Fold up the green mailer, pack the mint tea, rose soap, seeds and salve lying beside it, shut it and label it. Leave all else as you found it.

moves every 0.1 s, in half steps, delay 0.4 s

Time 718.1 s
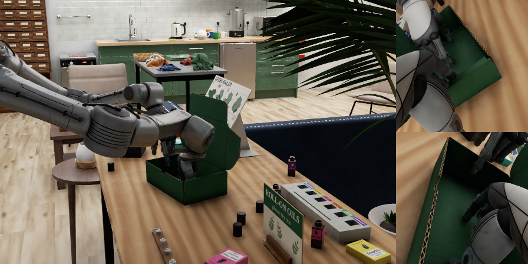C515 R488637603501600500474500596043t512510631i516590632m507547580r489544571e448566510 L465625641495599510444489582067t509510633i517399637m507455579r489456571e378588692

Rt500501500 Li500503500
L500514500
Lm500499501
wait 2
Li499503501
Li499502501
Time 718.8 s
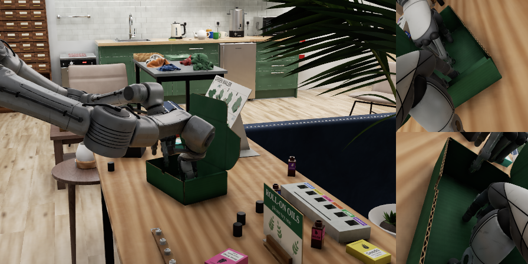C515 R488637602501600501473500596042t512511630i516591632m507547580r489544571e448566510 L465625641495599510444489582066t509510633i523400636m507455578r489456571e378588692

Lm500499502
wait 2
L498510501508500509500i499502500
L498506504516500513500
Ri501499500 L498506504520500515500i499503500
Rt500500501 L496508505518500517500i499505500
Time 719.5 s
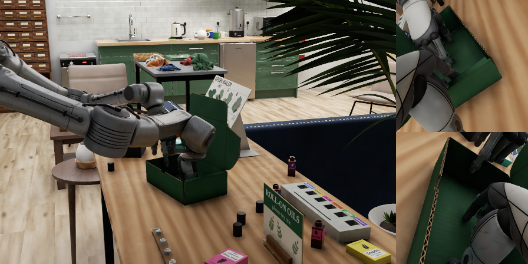C515 R488637602501600501473500596042t512511630i516591632m507547580r489544571e448566510 L465625641495599510444488582066t509510633i522400637m507456578r489456571e378588692

L494516506514500514500i499507501m500499501
Rt500499501 L496524508511500509500
L494532509i503507501m500499501
Ri501497501 L492538510507500507500i503507501
Rt500499500 L493540512
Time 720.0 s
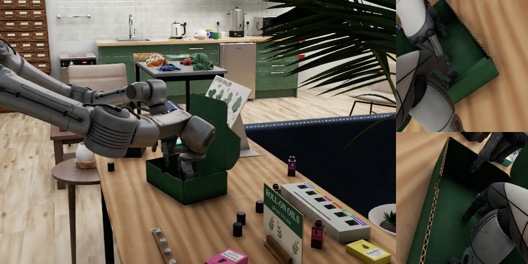C515 R488637602501600500474500596042t513512630i516592631m507547580r489544571e448566510 L464624642486597522446474580068t509510633i521396636m507456578r489456571e384583690

hold
hold
R495536496i501496501 L492530510502498511500m500499502
L492522510498498508500
L496514508495498503500
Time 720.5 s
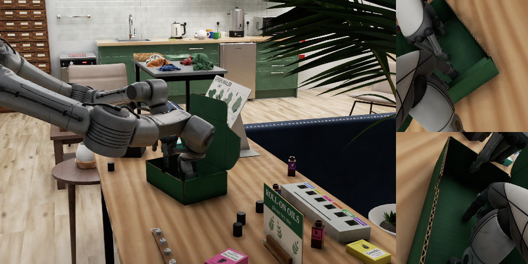C515 R488637602501600500473500596042t513512630i516592631m507547580r489544571e448566511 L465624641488596524446474580066t509510633i523398636m507457576r489456571e384584690

R495534496 L496508505492500498500
L496506505492500498500
Ri501496501 L498504504494500499500
R494532494 Li500505501
hold
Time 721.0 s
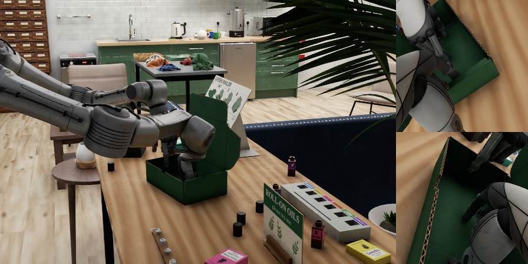C515 R488637602501600500474500596042t512511630i516592632m507547580r489544571e448566510 L465625641489598518445479581066t509510633i523399636m507457577r489456571e381585692

hold
hold
Li502507500
Li502508500
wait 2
Li500507501
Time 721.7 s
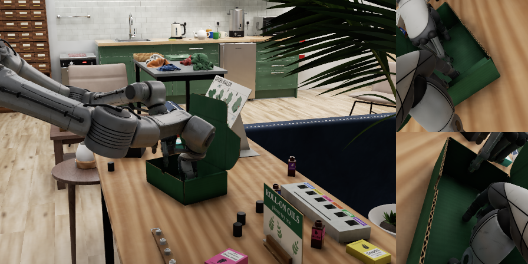C515 R488637602501600500474500596042t512511630i516591632m507547580r489544571e448566510 L464625641491599515445483582066t509510633i524399637m507456578r489456571e380586692

hold
hold
Rt500500501
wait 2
Ri500496501 L498506504501500502500
L496510505502500503500
Rt500501500 L494514509505500504500
L492518510505500504500
R497532495i501497501 L492524510504500507500
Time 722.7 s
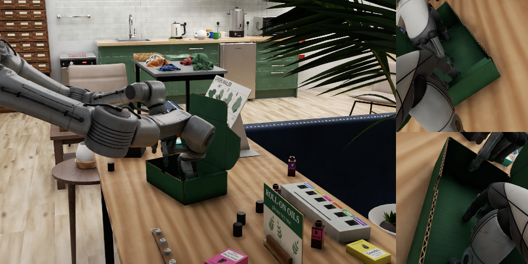C515 R488637602501600500474500596042t512511631i516591632m507547580r489544571e448566510 L465625641491599515445483582066t509510633i525399636m507456578r489456571e380586692

L494526509i499510501
R497534495t500501500 L494528509i500509501
hold
R495534496
Ri501496500
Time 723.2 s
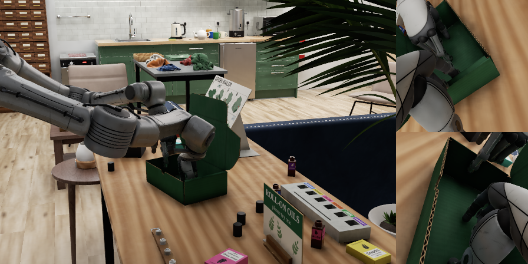C515 R488637602501600501473500596042t512512631i516591632m507547580r489544571e448566510 L464625642491598516445482581067t509510633i525398636m507456577r489456571e380586692

L493524507
L495516503507500507500m500499501
Rt500501500i501495500 L499506498508500509500
L504498495
L506490491507502507500
L505486489507502507500
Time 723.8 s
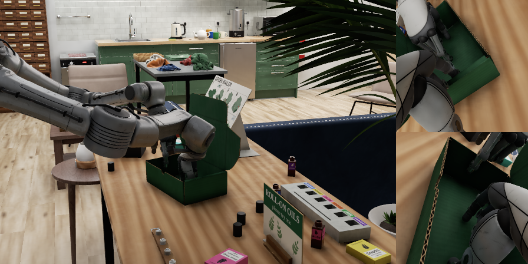C515 R488637602501600500473500596042t513512631i516592632m507547580r489544571e448566510 L464625642491598515445482581067t509510633i525397636m508457577r489456571e380586692

L506486491506500506500
L504492495504500502500
hold
hold
hold
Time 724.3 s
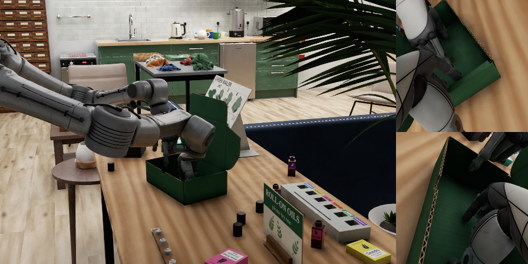C515 R488637602501600500474500596042t512511631i516591631m507547580r489544571e448566510 L465623640486597520446475580065t509510633i525401636m507456578r489456571e385583690

L497504507504500502500
L495506511506500506500
Ri500495501 L493506512506500506500
Rt500502500 L495506511508500504500
L497508507508500504500
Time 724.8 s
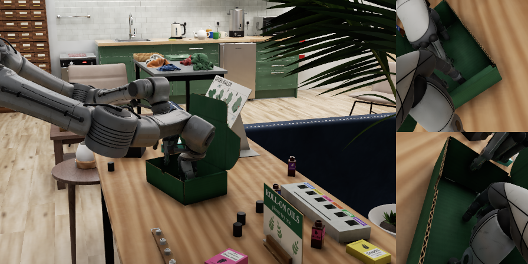C515 R488637602501600500474500596042t512511631i516591632m507547580r489544571e448566510 L465622640485596523446473580065t509510633i526401636m507456578r489456571e386582690

L498508504505500504500i500507501
Ri501494501 L498508504
hold
hold
hold
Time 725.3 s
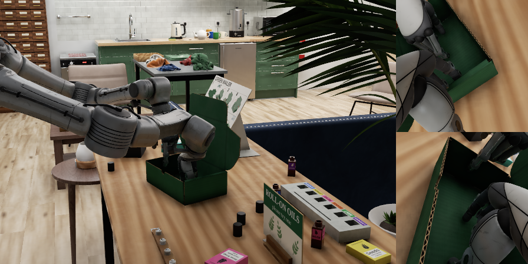C515 R488637602501600500473500596041t513512631i516592632m507547580r489544571e448566510 L464623641482594528447467578066t509510633i526399636m507456578r489456571e387581689

L499510506504500502500
L497516507505500504500
L497518507505500504500
L497522507505500504500
L496526508506500506500
Ri501493500 L496528508i500506500
Rt500502500 Li500506500m500499501
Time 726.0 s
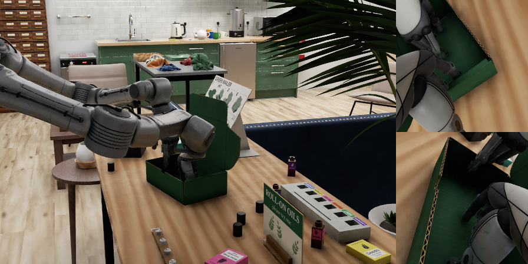C515 R488637602501600501473500596041t513512631i516592632m507547580r489544571e448566510 L465623641481594529447465578066t509510633i526399636m508456577r489456571e388581688

L493528512
hold
hold
hold
Rt500500502i501494502 L496522508493500500500t501494501i490499499m499496505
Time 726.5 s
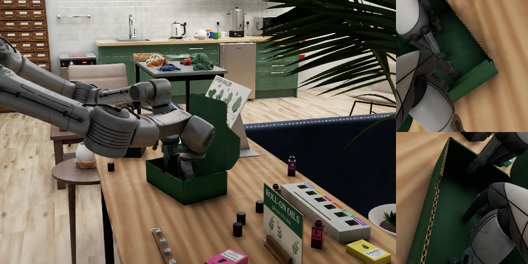C515 R488637602501600500473500596041t513512631i516592632m507547580r489544571e448566511 L465624640482594530447465577064t509510633i526402636m508457575r489456571e388581688

L498516504481500493500t501492501
Rt500500502i501495502 L500504500488500496500t501493501
L506490494i498498500
Rt500502501i501500501 L512466485507500507500t500497500i499497500
Ri501501501 L509442484511500509500m500499501
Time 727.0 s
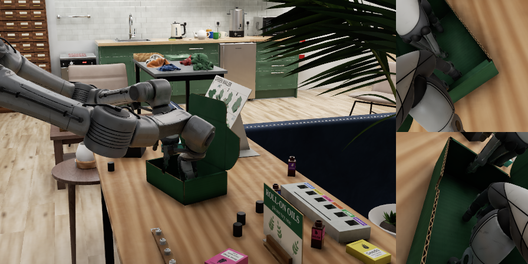C515 R488636603501600500473500596042t512511631i516590633m507547580r489544571e448566511 L465624640485596525446471579061t509506633i521402636m508456576r489456571e385584690

Ri501501501 L496424498502500503500i500499500
R497532492i501501501 L477420520491500494500
R497512495i501502501 L450444541491498494500
R498486497 L427472556493498497500
R499452498500498500500t500498501i502502501 L416484561
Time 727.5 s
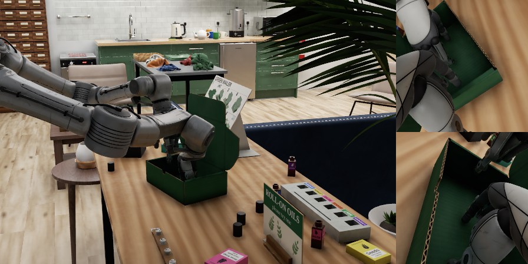C515 R488636603501600501474500597042t512510632i516589633m507547580r489544571e448566510 L466615638483595526447469579058t510500634i516398635m507453580r489456571e390578690

R500416500500496500500t500498500i500501500e514456496 L410486560497500499500
R502400499500494500500t500498499i499501499e517446500 L409486559497498499500
R504398495500494500500e516446499 L410488560
R498406479498496501500 L413490561496500501500
R488420460498500501500 L415492560
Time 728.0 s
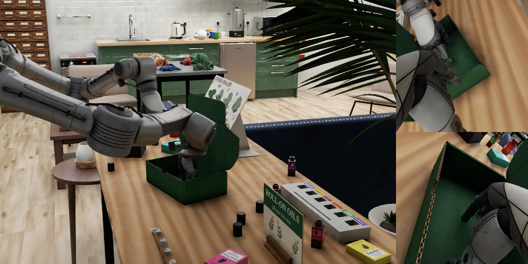C515 R489630602500600500473500596043t512510633i518592635m507547580r489544571e450560507 L450604651488597520445477580058t510500634i516398635m507453580r489456571e371577706

R474448436496506501500 L413490561498498501500
R461476413496510501500 L412488559497498499500
R454490403496512501500 L414488558497498499500e397470526
R453494401494512502500 L414488558e395468520
R454496403494512502500 L413490561498498501500
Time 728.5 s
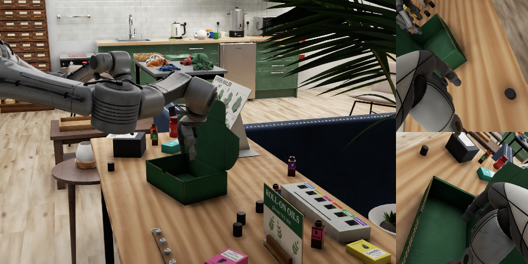C515 R487605597501600499471501596045t512509632i516593634m507547580r489544571e451548497 L427601668489598517444480580058t510500634i516398635m507453580r489456571e344573719

R455494405494512502500 L418492557
R455492405494512502500e454468420 L449494535498500501500
R456494402494512502500e449464424
R457496401494512502500e443464425
R457496404494512502500e438460429 Le508500502
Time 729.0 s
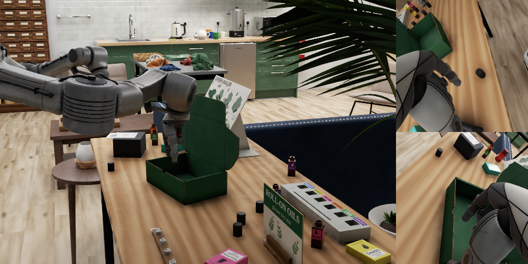C515 R475602571501600494482506598045t512509632i516593634m507547580r489544571e440542470 L404598684490598515442483580058t510500634i516398635m507453580r489456571e313562725

R454494406494512502500
R452492404493514500500 L494498499
R454492403494514499500
R455492405496512501500
R456492406494512502500
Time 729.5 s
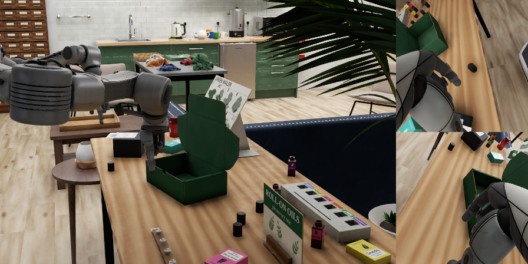C515 R463600545500599489493511599045t512509632i516593634m507547580r489544571e423530449 L400597687490598514442483580058t510500634i516398635m507453580r489456571e311561725

R458492413494510502500
R473496446496506501500
R490498482
hold
hold
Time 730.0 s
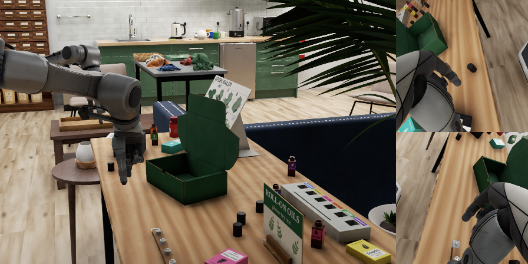C515 R451597518500599484505516599045t512509632i516593634m507547580r489544571e400513435 L400597687490598514442483580058t510500634i516398635m507453580r489456571e311561725

hold
hold
L494498499
L494498499
hold
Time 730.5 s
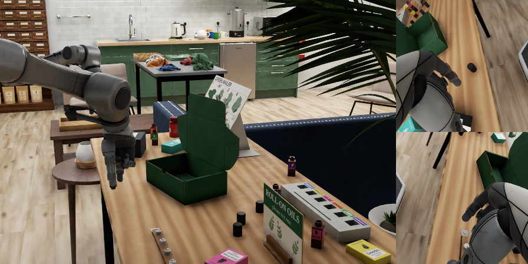C515 R449597514499598483507517598045t512509632i516593634m507547580r489544571e398511435 L400597687490598514442483580058t510500634i516398635m507453580r489456571e311561725

hold
hold
B501495504
B504484512
B507471522
B510460530
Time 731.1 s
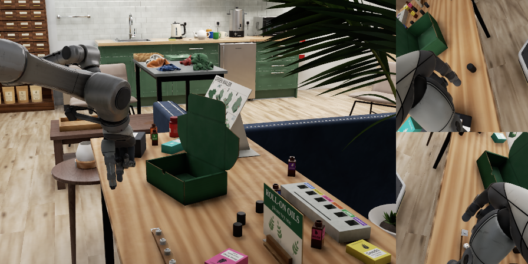C515 R449597514499598483507517598045t512509632i516593634m507547580r489544571e398511435 L399597687490598514442483580058t510500634i516398635m507453580r489456571e310561725

B513451537
B516445542
B517442545
B516441546
B515444544
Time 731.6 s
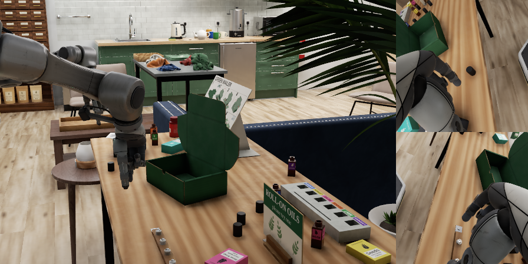C515 R460597511500598482499518598045t512509632i516593634m507547580r489544571e420512427 L398597680489598513436483575058t510500634i516398635m507453580r489456571e306561708

B514449539
R496498501 B512457532
B508467525
B505480515
B502492506
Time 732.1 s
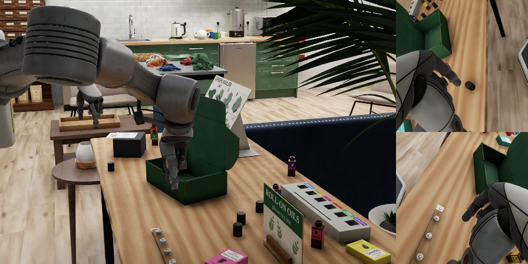C515 R487597508503599483483517597045t512509632i516593634m507547580r489544571e460512419 L397597664487598511425482563058t510500634i516398635m507453580r489456571e301561677

hold
hold
hold
hold
R501500497 L537504523503500498500
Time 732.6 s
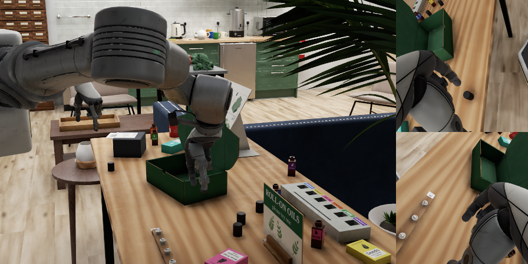C515 R497597508504598483477517596045t512509632i516593634m507547580r489544571e473511418 L397597657486598511421482558058t510500634i516398635m507453580r489456571e301560667

L571512549506500494500
L583516560506502491500
L583516560506502491500
L582514558506500491500
L584512557509500492500
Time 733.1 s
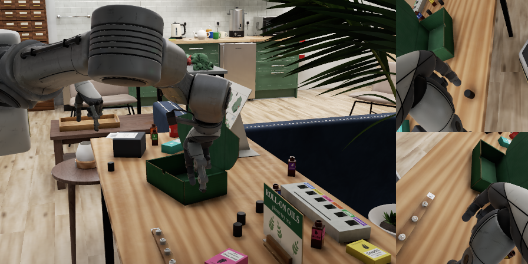C515 R497597508504598483477517596045t512509632i516593634m507547580r489544571e473511417 L403598661487598512421483558058t510500634i516398635m507453580r489456571e308563669

L584512557509502492500e583526505
L585514558508502490500
L583514560508500490500
L582514558509500492500
L582514558511502491500
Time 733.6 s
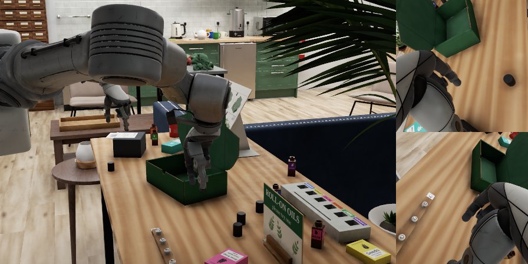C515 R497597508504598483477518596045t512509632i516593634m507547580r489544571e473511417 L426603678493598517420485558058t510500634i516398635m507453580r489456571e331570673

L583514560511502491500
L584514557508500490500
L584514557508500490500
L582514558511502491500
L577512554509502492500
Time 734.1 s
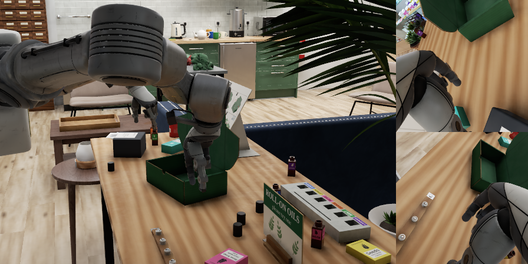C515 R497597508504598483477518596045t512509632i516593634m507547580r489544571e473511417 L450607695500598522420487559058t510500634i516398635m507453580r489456571e354571672

L546506532506500494500
L514500510
hold
hold
L497498499502500499500
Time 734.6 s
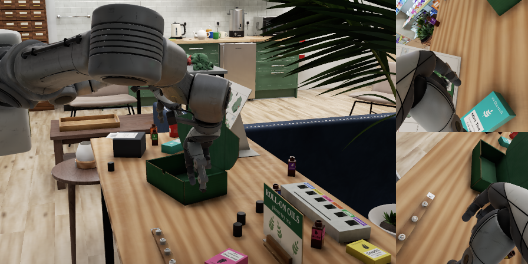C515 R497597508504598483477518596045t512509632i516593634m507547580r489544571e473511417 L473612710507596526420490559058t510500634i516398635m507453580r489456571e377566669

hold
hold
Lt500503500i502497500m499499512r500501505
Lt499506500i505493500m498490533r499499526
Lt499509499i507494500m499460549r498471553
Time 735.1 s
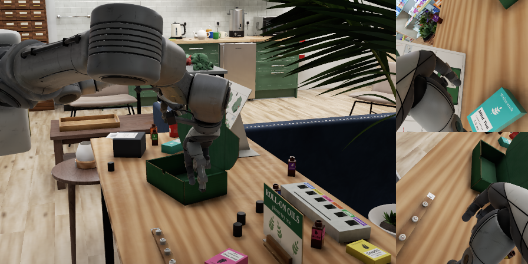C515 R497597508504598483477517596045t512509632i516593634m507547580r489544571e473511417 L473612710508596528420489559058t510500634i516398635m507453580r489456571e377566669

Lt499507499i506494500m500444540r498441552
Lm501454518r501442530
Li501497500m501475502r501461506
Lm501487500r501481498
hold
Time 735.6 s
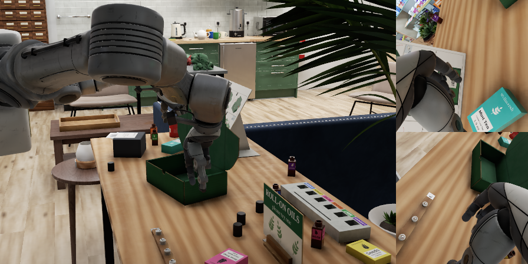C515 R497597508504598483477517596045t512509632i516593634m507547580r489544571e473511417 L473612710508596528420489559081t509507633i522391635m505429626r488443616e377566669

Lt500497501i501500500m500502500r500498499
L498510504t501493501i500503500m500509500r500505500
L497524507t502490501i500506500m500511500r500509500
L496532508t502489500i500508499m500511500r500510500
L496534508t502490500i500506499m500505500r500510500
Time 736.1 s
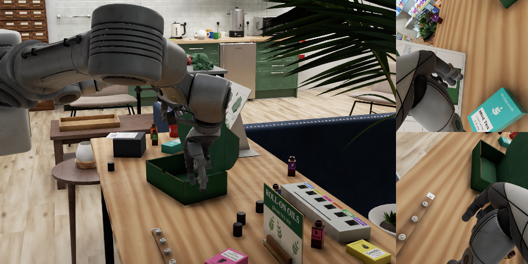C515 R497597508504598483477517596045t512509632i516593634m507547580r489544571e473511417 L473612710508596528420489559104t509510633i524389635m507388636r488388631e377566669

L497536507t501497500i500506499m500505500r500505500
L497536507t501497500i500505500m500503500r500505500
L496540505i500505500
L497542502t500495500r500503500
L497544499t500501500i500501500r500501500
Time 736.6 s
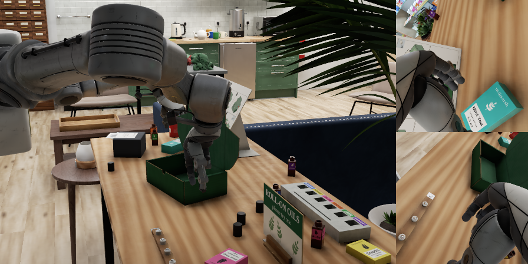C515 R497597508504598483477517596045t512509632i516593634m507547580r489544571e473511417 L473619713508596528420489559078t511495634i525399635m506403635r488401631e379568667

L496544498t500498500i500502500m500501500
L496532498t500501500i500501500
hold
hold
L497498499
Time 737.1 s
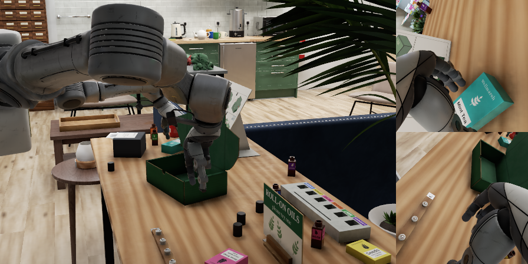C515 R497597508504598483477517596045t512509632i516593634m507547580r489544571e473511417 L473632714508596528420490559071t512493634i524405635m506405635r489405631e383571664

hold
Lt500498500i500502500m500502500r500503500
Lt501496500i500505500m500505500r500505500
Lm500505500r500505500
Lt501496500i500505500m500505500r500505500
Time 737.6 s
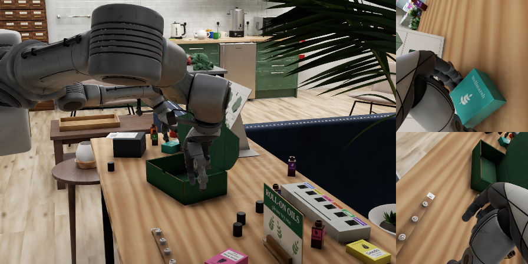C515 R497597508504598483477517596045t512509632i516593634m507547580r489544571e473511417 L473635714508596528420489559070t511493634i524406635m506406635r489405631e383572663

Lt501496500i500505500m500505500r500505500
Lt501496500i500505500m500505500r500505500
Lt501496500i500505500m500505500r500505500
Lt501496500i500505500m500505500r500505500
Lt500499500i500501500m500501500r500505500
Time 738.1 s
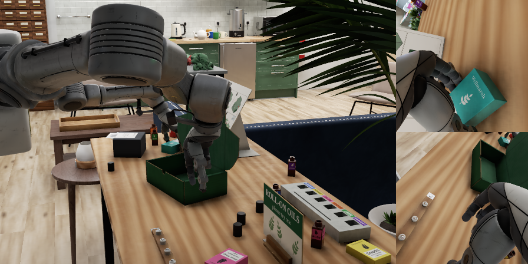C515 R497597508504598483477517596045t512509632i516593634m507547580r489544571e473511417 L473635714508596528420489559058t512487634i524413635m506413635r489412631e383572663

Lt500492499i500503499m500501499
Lt501484498i500506499m500502499r500501500
Lt501481498i500508499m500504499r500502500
Lt501483498
Lt501482498i499511499m500507499
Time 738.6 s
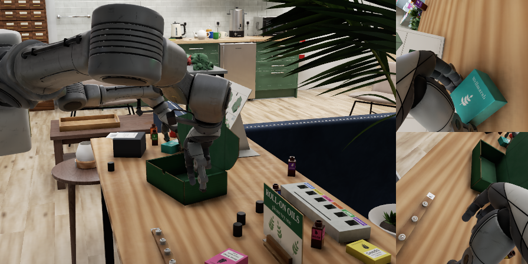C515 R497597508504598483477517596045t512509632i516593634m507547580r489544571e473511417 L473635714508596528420489559053t513486634i524417635m506417635r489419631e383572663

Lt501483498r500504499
Lt501483498
Lt501482497
R502502496500496500500 L496488498t501481497m500505499
R514514486501484502500 L496458498t501481497
R525524473503474501500 L497428495t501481497i500509498
R529526468503470501500 L493412486500498500500t501482497
R530526470504470502500 L482410473500494500500t501482497
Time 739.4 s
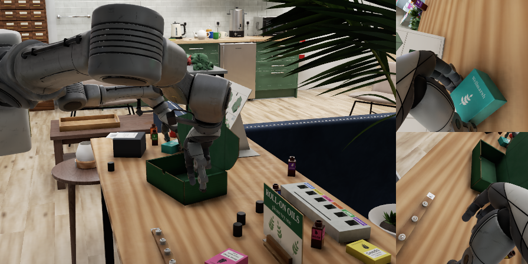C515 R497597508504598483476517596045t512509632i516593634m507547580r489544571e473511417 L473634713508596528420489559050t513484634i524418636m506418635r489419631e383572663

R529526471502470503500 L470422452500486500500t501482497
R529526471501470502500 L463444434497478499500t501482497
R530526473503470501500 L455470419497472499500t501482497
R532526472503470501500 L452486411498470501500t501482497
R530526470501470502500 L451496410498468501500t501482497
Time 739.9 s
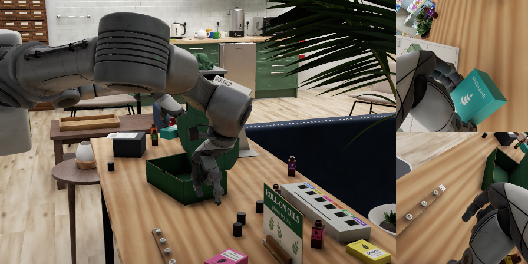C515 R505604501506599488453514587045t512509632i516593634m507547580r489544571e476516419 L471614709507595529418489556050t513484634i525418635m507418635r489419631e370571669

R525522473501474502500 L451500410498466501500t501482497i499509499
R514512486500486500500 L451500410498466501500t501482497
L454500410497466499500t501482497
L461502410498466501500t501482498
L476502407498466501500t501482498
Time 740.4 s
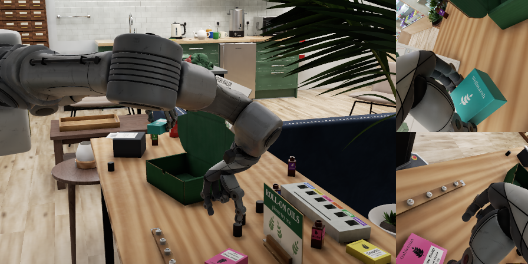C515 R514612493507599493430510571045t512509632i516593634m507547580r489544571e480523422 L458608686499595530405489531050t513484634i525418635m507418635r489419631e352581667

L502500407498464501500t501482497
L527500407501464502500t501482497
L547498413501468502500t501482497
L561498418498470501500t501482497
L566498422500470500500t501482497
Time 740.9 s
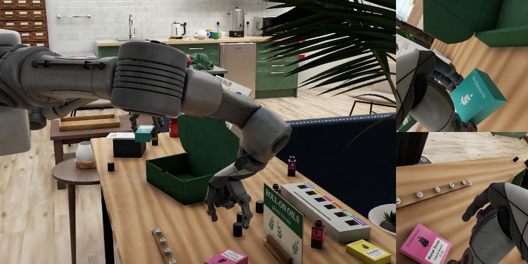C515 R515613492507599493427510568045t512509632i516593634m507547580r489544571e480524422 L449608662490596527401490499050t513484634i525418635m507418635r489419631e351593659

L566498422500470500500t501482497
L564498423500470500500t501482497
L565498425500470500500t501482497
L565498425502470499500t501482497
L556498433502476499500t501482497
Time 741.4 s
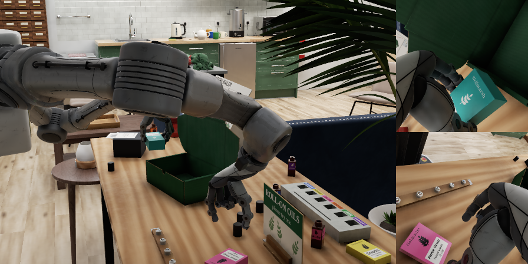C515 R515613492507599493427510568045t512509632i516593634m507547580r489544571e480524422 L463609639482596523406489468050t513484634i525417635m507418635r489419631e379598645

L530498463500488500500t501482497
Lt500482497
Lt500482497
Lt500482497
L497498499t500482497
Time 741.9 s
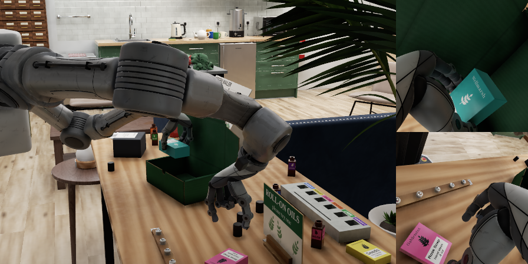C515 R515613492507599493427510568045t512509632i516593634m507547580r489544571e480524422 L480609619476595517417489445050t513484634i525417635m507418635r489419631e400596628

Lt500482497
R498498501 L500498500t500482497
R499498503 Lt500482497
Lt500482497
L497498502t500482497
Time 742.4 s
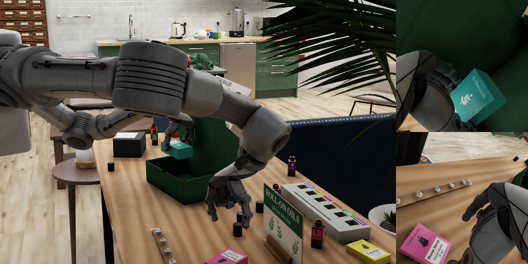C515 R515613492507599493427510568045t512509632i516593634m507547580r489544571e480524422 L480609619476596517417489445050t513484634i525417635m507418635r489419631e400597628

Lt500482497
Lt500482497
L497520499t500482497
L496550501t500482497
L496568501t500482497e476520500
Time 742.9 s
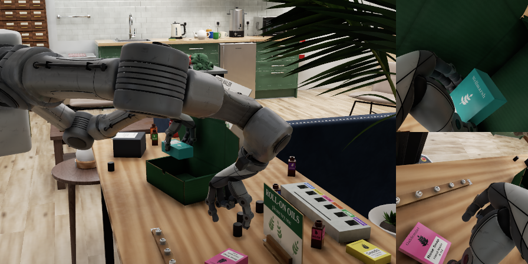C515 R515613492507599493427510568045t512509632i516593634m507547580r489544571e480524422 L481609619476596517417489445050t513484634i525417635m507418635r489419631e400596628

L494572499t500482497e476520500
L496562501t500482497
L496550501t500482497
L497540499t500482497
L497534499t500482497
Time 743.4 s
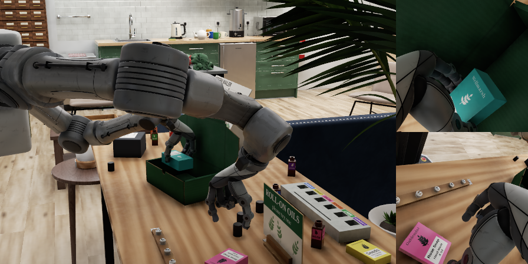C515 R515613492507599493427510568045t512509632i516593634m507547580r489544571e480524422 L480622619475595517417489445050t513484634i525417635m507418635r489419631e395601628

L497522499t500482497
L497508499t500482497
Lt500482497
Lt500482497
Lt500482497
